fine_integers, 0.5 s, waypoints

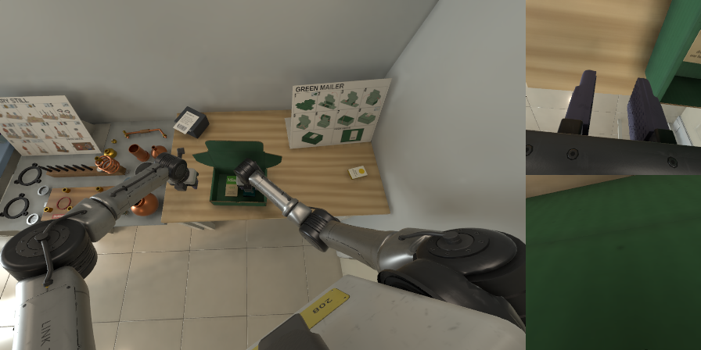R 475 -123 811, 0 0 -100, -54 -84 0, 54. L 570 91 918, 0 0 -100, -55 -83 0, 34. Base. Head -31 69. Camera 208 -29 1654, 31 -19 -93, -52 -85 0
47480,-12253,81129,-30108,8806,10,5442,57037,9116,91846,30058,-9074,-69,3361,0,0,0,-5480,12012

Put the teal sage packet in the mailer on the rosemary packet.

47516,-12249,81151,-30108,8806,9,7242,57091,9199,91850,30030,-9150,-57,3361,-1,-5,0,-5478,12011
